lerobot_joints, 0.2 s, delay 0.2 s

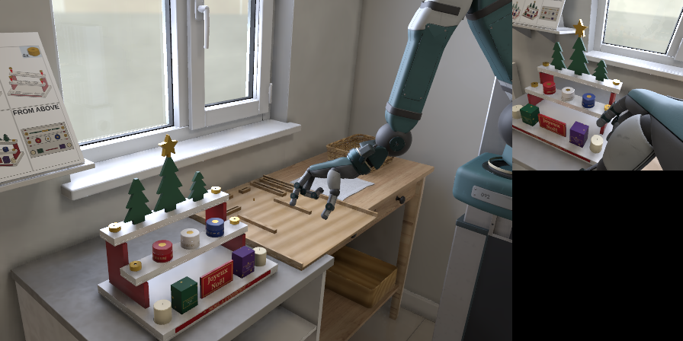R joints 51 24 146 -40 47, 368 -323 1015, 56 0 -83, 6 -100 4, 47, tips 15 4 124, 15 89 125, 6 44 74. Torso joints 740. Base. Camera 1121 218 1439, -68 -64 -35, -69 72 3
{"j1.pos": 50.9, "j2.pos": 24.4, "j3.pos": 145.6, "j4.pos": -40.4, "j5.pos": 46.7, "grip.pos": 49, "thumb_x.pos": 15.0, "thumb_y.pos": 3.9, "thumb_z.pos": 124.4, "index_x.pos": 14.9, "index_y.pos": 89.2, "index_z.pos": 125.4, "middle_x.pos": 6.1, "middle_y.pos": 43.6, "middle_z.pos": 74.1, "t1.pos": 739.8, "forward.pos": 0.0, "left.pos": 0.0, "turn_left.pos": 0.0}

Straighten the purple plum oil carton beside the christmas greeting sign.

{"done": true}
